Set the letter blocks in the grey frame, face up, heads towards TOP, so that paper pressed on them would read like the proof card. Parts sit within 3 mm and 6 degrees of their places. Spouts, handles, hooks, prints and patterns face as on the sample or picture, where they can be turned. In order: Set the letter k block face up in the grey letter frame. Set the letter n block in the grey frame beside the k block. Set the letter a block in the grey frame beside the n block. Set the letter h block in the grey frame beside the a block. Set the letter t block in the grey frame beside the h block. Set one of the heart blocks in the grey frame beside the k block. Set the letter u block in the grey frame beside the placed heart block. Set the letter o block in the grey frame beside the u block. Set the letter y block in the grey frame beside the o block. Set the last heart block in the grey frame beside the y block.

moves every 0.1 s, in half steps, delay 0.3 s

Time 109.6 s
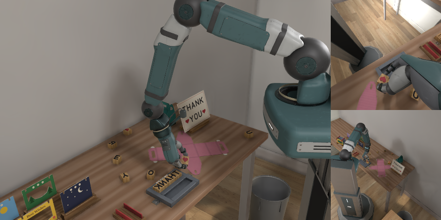C526 R510679508548574547499554416016t516525625i515569626m506544568e515544497

R464506436457430474500
R471520451465448477500
R480534467476466484500
R489538484486482493500
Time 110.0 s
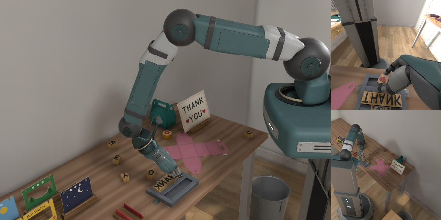C526 R502678492532582548559522422016t516525625i515568626m506544568e508554482

R496530495t499504499i501496499
R500516500
R501506502500500500500
hold
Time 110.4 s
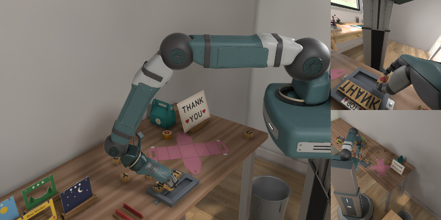C526 R497685484530586541580500440016t516525625i515568626m506544568e506567475

hold
hold
hold
hold
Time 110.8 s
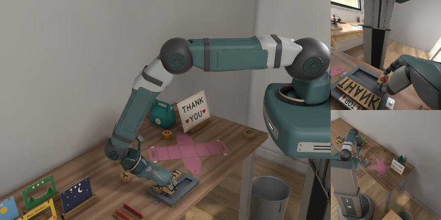C526 R497687484530587540581500441016t514525624i516568625m506544568e506569475

R502508499503502503500t501507499i500493499
R503518500504504505500t501508498m500501498
R503520500t501509498i501492498m500500497
R502516499i501491498m500500497
R499512498m500500497
R499512498
